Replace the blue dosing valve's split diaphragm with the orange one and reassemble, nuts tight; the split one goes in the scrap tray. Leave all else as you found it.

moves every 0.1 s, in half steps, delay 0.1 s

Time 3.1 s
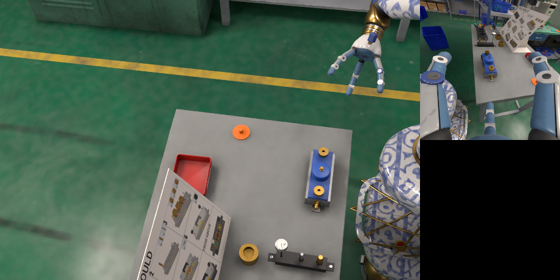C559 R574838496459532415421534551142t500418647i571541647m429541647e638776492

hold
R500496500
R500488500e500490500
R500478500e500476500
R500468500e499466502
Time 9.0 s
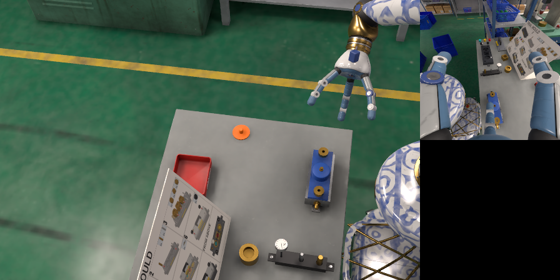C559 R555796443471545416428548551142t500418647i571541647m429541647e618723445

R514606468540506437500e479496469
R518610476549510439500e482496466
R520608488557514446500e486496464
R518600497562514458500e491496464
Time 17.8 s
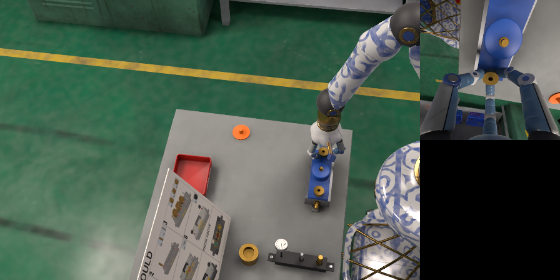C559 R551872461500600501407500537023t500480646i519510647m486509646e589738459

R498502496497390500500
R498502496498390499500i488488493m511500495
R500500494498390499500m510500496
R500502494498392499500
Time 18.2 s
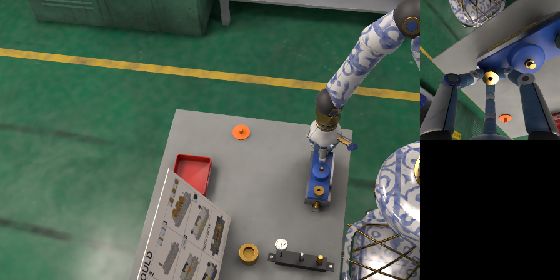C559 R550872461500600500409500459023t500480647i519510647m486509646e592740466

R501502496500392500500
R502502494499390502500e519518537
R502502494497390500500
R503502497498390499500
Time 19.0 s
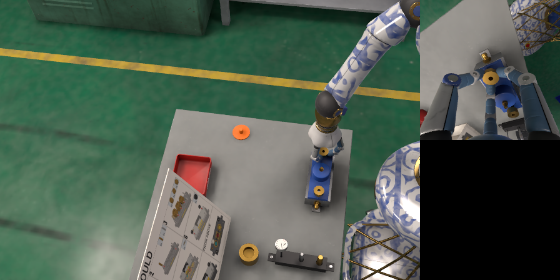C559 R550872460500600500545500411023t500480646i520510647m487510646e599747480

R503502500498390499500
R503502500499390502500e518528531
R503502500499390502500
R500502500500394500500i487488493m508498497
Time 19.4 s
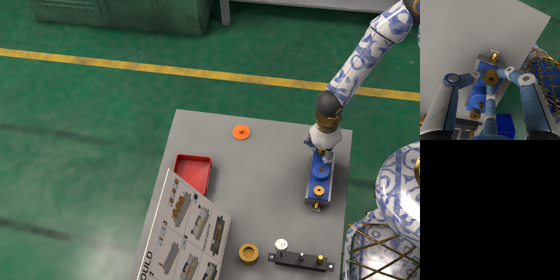C559 R551872460500600500595500470023t500481646i520511647m486510646e603753487

R500502500500410500500e510524522
R500502500500432500500
R499502502500462500500
hold
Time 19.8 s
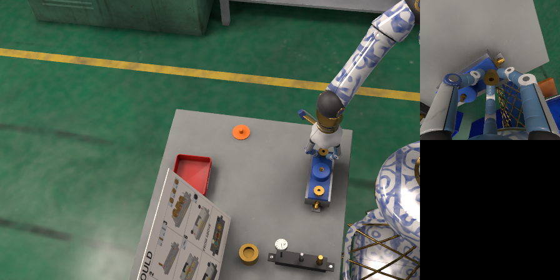C559 R551872460500600500596500528023t500482646i519512647m486510646e605757491

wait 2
Rt500504498i494494497m504498498
Rt500501500i499500500m501500500
Rt500499500i501500500m499500500
R500500500498506499500t500498500i502500500m499501500
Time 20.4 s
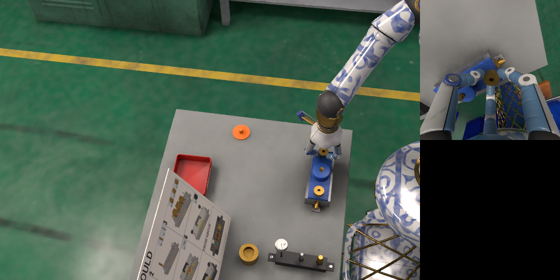C559 R551872460500600501595500531025t500481646i519513647m485511646e605757491

R503498500498520499500t500497500i502500500m499501500
R503494500500536500500t500497500i502501500m498501500
R503492500500560500500t500492500i506503499m492504500
R502494501500584500500i505502499m492503500e494478482
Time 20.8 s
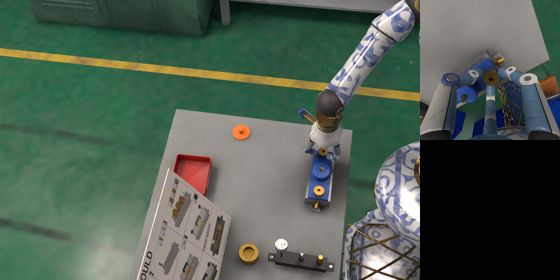C559 R551872460500600500598500518030t500478646i521513648m483512646e605756490

R500496500500602500500t500494500i503501499
R498498499500610500500
R500498500501614498500e485474469
R499498502501614498500
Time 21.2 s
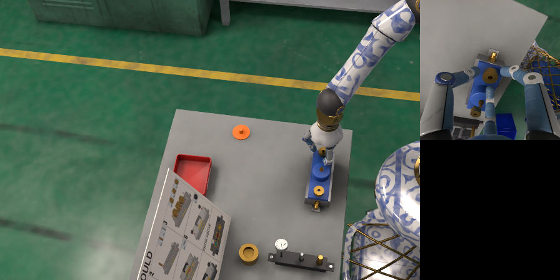C559 R551871460500600500587500450042t500471646i525515647m476515646e603750485

R497500500501614498500m496500501
R497500500501614498500
R499500502500614500500m499500500e485478469
R500498503502612501500
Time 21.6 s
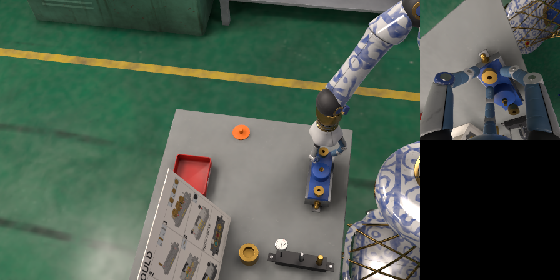C559 R551871460500600500521500402044t500470646i525515646m474515647e600745478

R502498501503614500500
R500500500501614498500
R500500503500614500500e485488471
R500500503500612500500
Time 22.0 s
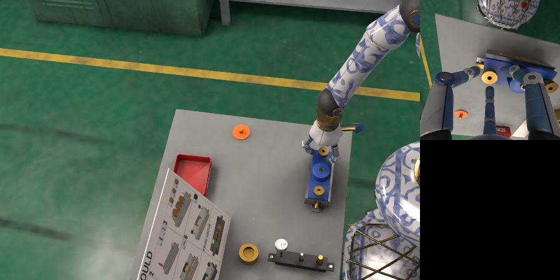C559 R551871460500600500442500419043t500470646i525515646m474515646e596741470

R502500501501612498500
R502498501501614498500
R503498500500614500500
R503500500502614501500
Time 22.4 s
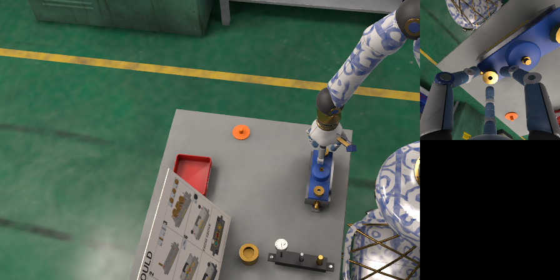C559 R551871461500600500402500478043t500470646i525515646m474515646e592738463

R500500500501614498500
R500500500501612498500e487494473
R503500500501612498500
R501500498502612501500
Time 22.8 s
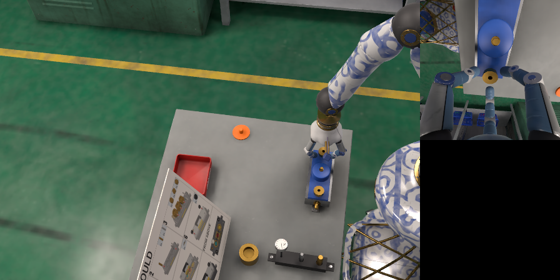C559 R551871461500600500425500566043t500470646i525515646m474515646e589736456

R500498497502614501500
R501498498501614498500
R501500498501612498500
R498500499503612500500
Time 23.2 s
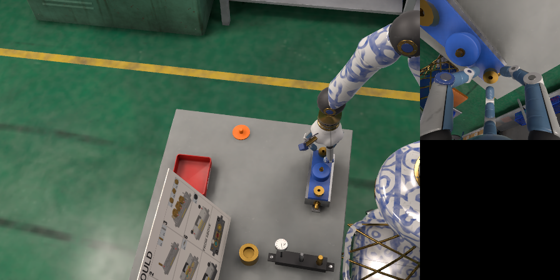C559 R551871461500600500499500600043t500470646i525515646m474515646e586735450

R498500499503612500500e488500474
R500500497501612498500
R500502500500614500500
R498502499503614500500
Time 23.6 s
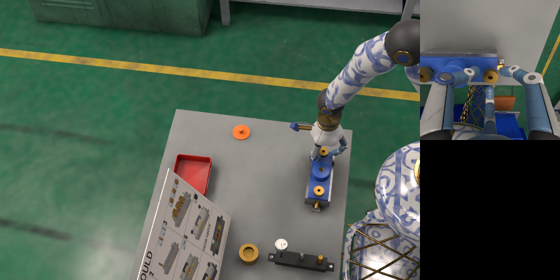C559 R551871460500600500573500569043t500470646i525515646m474515646e583735444

R498502499503608500500
R498502499503596500500
R500506500500574500500
R500508500500548500500
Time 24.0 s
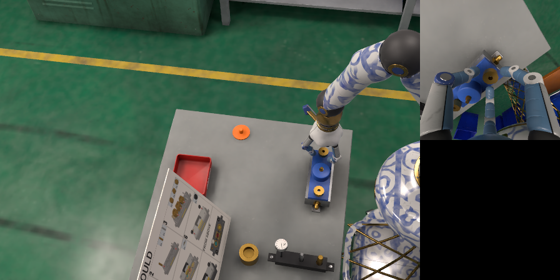C559 R551871460500600500600500497043t500470646i525515646m474515646e580736437

R500506500500524500500
hold
hold
Rt500502500i498499500m502499500
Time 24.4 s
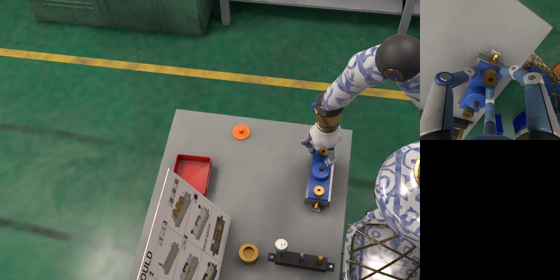C559 R551873460500600500597500474043t500470646i525515646m474515646e578737436

Rt500504500i496498500m504498500
Rt500504500
Rt500504500i496497500m504498500
Rt500504500i496497500m504498500
Rt500504500m504498500
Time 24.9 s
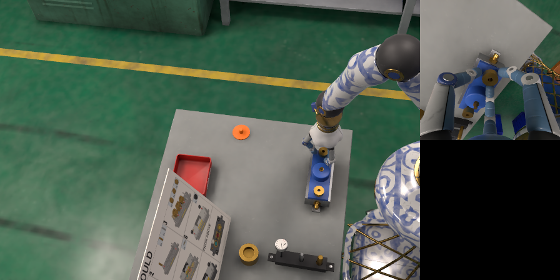C559 R551873460500600500597500475035t500475646i522513646m478513646e578737436

Rt500504500i496498500m504498500
Rt500504500i500500501m504498500
Rt500499500i501500500m504498500
Rt500499500m504497500
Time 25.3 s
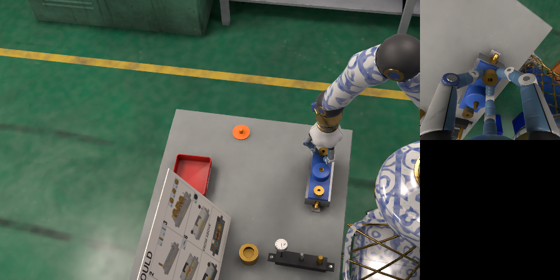C559 R551872460500600500597500475027t500479647i519511647m483510647e578737436

Rt500504499i494497498m503498499
Rt500508497i490494496m507496496
R499500502500498500500t500507498i492495497
R499500502500478500500i492495497m507496496
R499500502500454500500i492495496
R500500500500426500500i492494496m508495496
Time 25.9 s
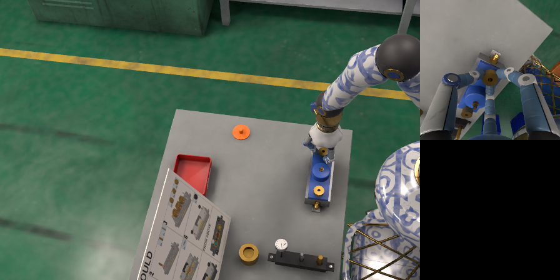C559 R551873460500600500598500481024t500480647i518511647m484509646e578737437

R500500500500404500500t500506497e515496531
R502500501499392502500t500507497i492492496m510495495
R502500501497390500500t500508497i491491495m511495495
R502500501497390500500i491491495m512495494
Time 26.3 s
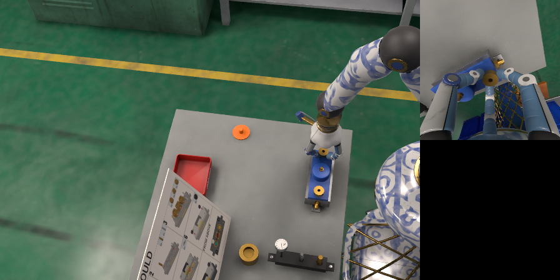C559 R551873460500600500590500544024t500480646i517512646m483509646e581736442

R502500501497390500500
R502500501499390502500
R500500500500392500500i490492495m511495495
R500500500498392499500
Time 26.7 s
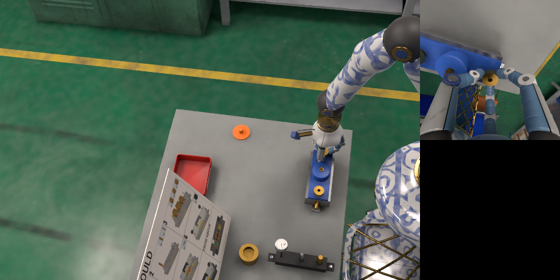C559 R551873461500600500530500595024t500480647i517511646m484509646e584736448

R499500502498390499500
R499500502497390500500
R500500500497392500500e519506537
R500500500499392502500
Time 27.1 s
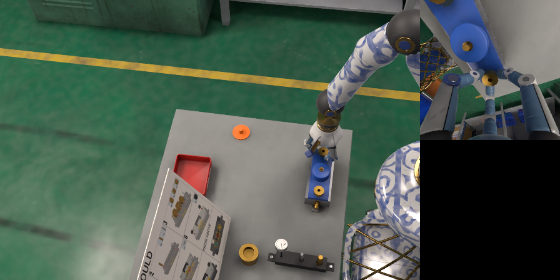C559 R551872461500600500452500588024t500480647i517511646m484510646e586737454

R500500500499392502500
R500500500498390499500
R500500500498390499500
R500500500500390500500e517512538
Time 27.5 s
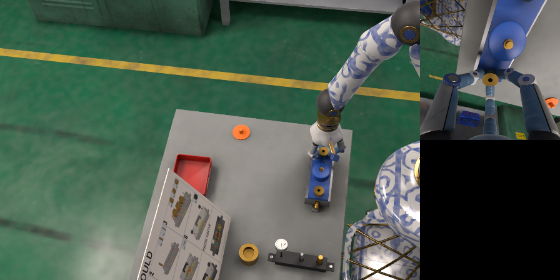C559 R551872461500600500404500527024t500480647i517511646m484510646e590738461

R498500499499390502500
R500500500497392500500
R501500498498392499500t499509496i492490495
R500500497500392500500
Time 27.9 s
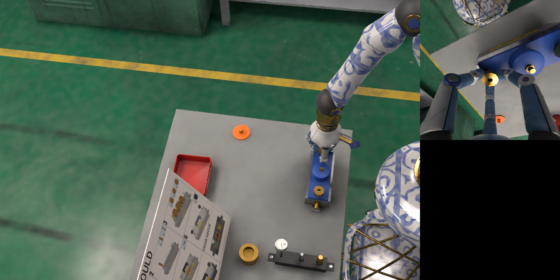C559 R551872461500600500414500449024t500480647i517512646m484510646e594741469

R500500497500390500500
R501500498499390502500
R501500498499390502500e520522538
R501500498500390500500
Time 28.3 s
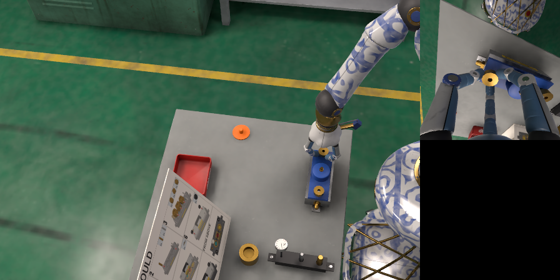C559 R551872461500600500476500403024t500480646i517511646m484510646e597744475

R501500498500390500500t499509496i490491495m510495496
R501500498500392500500
R501500498498392499500e518526534
R501500498498390499500
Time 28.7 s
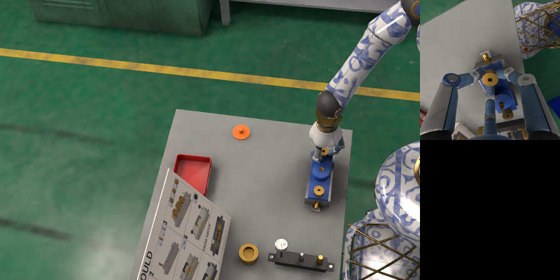C559 R551872460500600500553500415024t500480646i517511647m484510646e601749482

R503500500499390502500
R501500498499390502500e516526527
R501500498500392500500
R502500501500410500500
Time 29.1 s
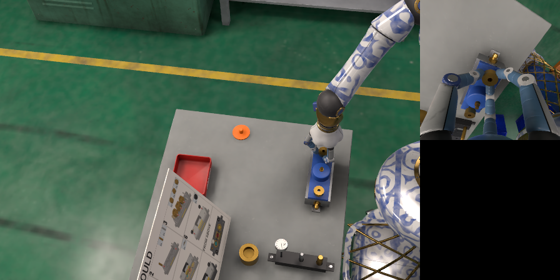C559 R551872460500600500598500480024t500480646i518511647m485510646e604754489

R500500500500432500500
R500500500500464500500
R500500500499488502500
hold
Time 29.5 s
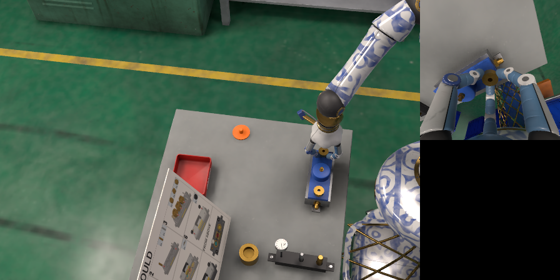C559 R552872460500600500596500529024t500480646i518511647m485510646e606757491

R500500500500500500500
Rt499507497i493494496m507496497
Rt500502499i497498499m502498499
Rt500499500i501500500m499500500
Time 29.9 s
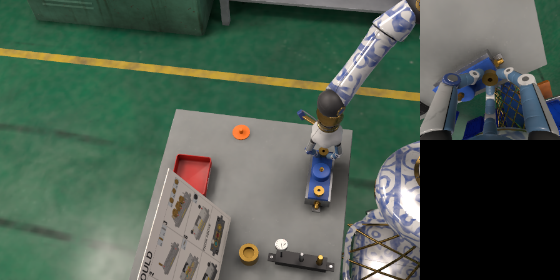C559 R552872460500600500595500530024t500479646i518511647m484510647e606757491

R500500500500502500500t500499500i501500500m499501500
R498498499500504500500t500498500i502501500m499501500
R498496499500516500500t500498500i502501500m498501500e502500501
R500494500500534500500t500495500i505502500m494503500
R502494501500562500500t500494500i506503500m492504500
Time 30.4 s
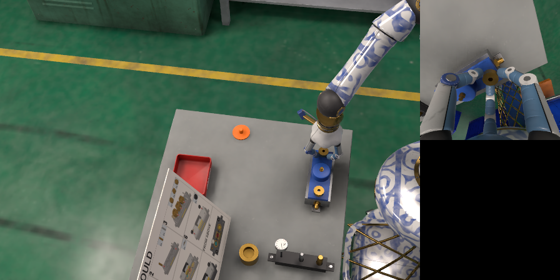C559 R552872460500600500597500525029t500477647i520512647m482511647e606757491

R500494500500584500500t500495500
R498496499500600500500
R498498499501610498500e485474474
R497498500501614498500
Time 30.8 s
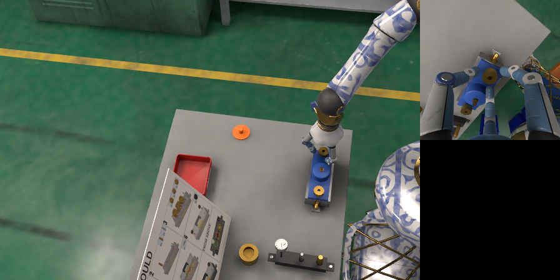C559 R551871460500600500595500469043t500471647i526515647m475515647e605752487

R499498502500614500500
R497500500500614500500i499500499
R499500502501614498500e482478469
R499498502501614498500
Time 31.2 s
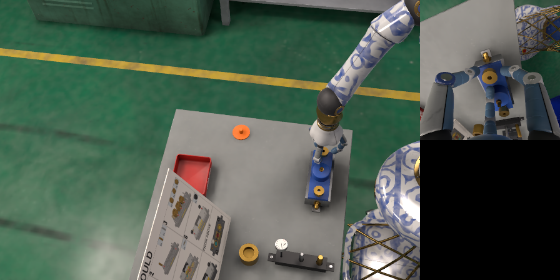C559 R551871460500600500541500409043t500471647i526515647m475515647e601747480

R499498502503612500500
R500500500503614500500
R502500501500614500500
R500498503500614500500e488486471
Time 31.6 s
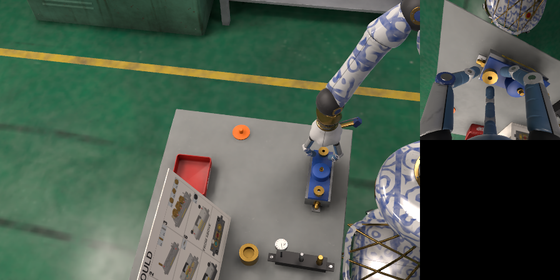C559 R551871461500600501460500408043t500471647i525515646m475515647e597742472

R500498503500612500500
R502500501501612498500
R502500501501614498500
R502500501500614500500
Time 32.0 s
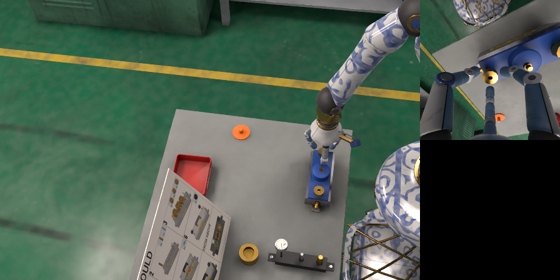C559 R551870461500600500405500468043t500471647i525515646m475515647e594739465

R502498501502614501500
R503500500501612498500
R501500498501612498500e487494473
R501500498501614498500
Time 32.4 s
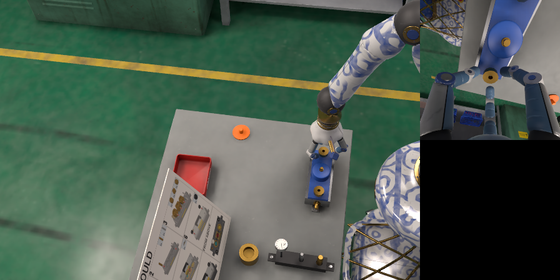C559 R551870461500600500413500549043t500471647i525515646m475515647e590736458

R501498498503614500500
R500498497502612501500
R501500498502612501500
R500500500501614498500
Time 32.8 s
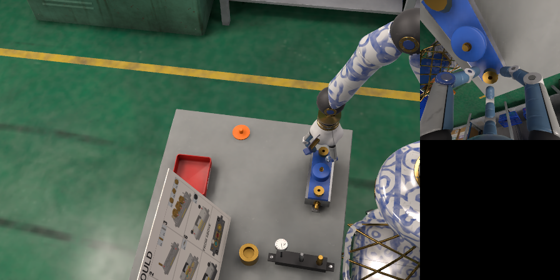C559 R551870461500600500478500597043t500471647i525515646m475515647e587735451

R498500499501614498500
R500500497503612500500
R501500498503612500500e488500477
R498500499502612501500
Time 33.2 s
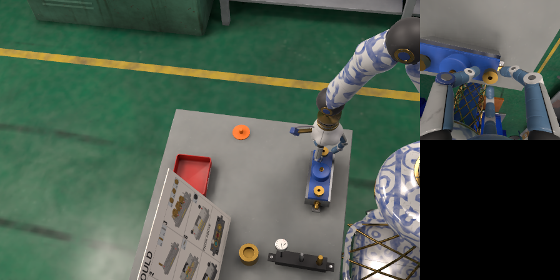C559 R551871460500600500557500582043t500471647i525515646m475515647e584735445

R499502502500612500500
R498504499501608498500
R498504499501598498500
R498504499503572500500
